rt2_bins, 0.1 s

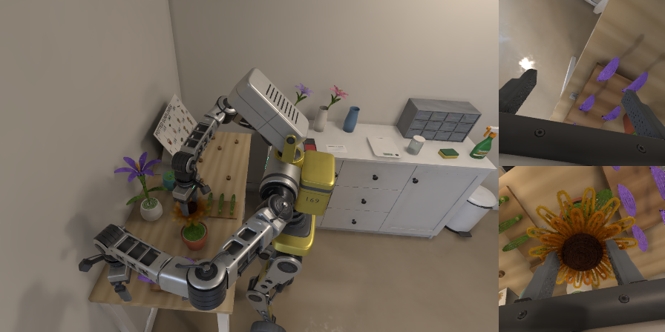R 358 157 246, 0 0 -100, 9 100 0, 60. L 440 440 202, 0 0 -100, 39 -92 0, 110. Base. Camera 25 753 1031, 15 -73 -66, -97 -23 4

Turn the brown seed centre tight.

0 128 128 129 128 128 168 116 128 128 128 128 128 128 0 128 128 128
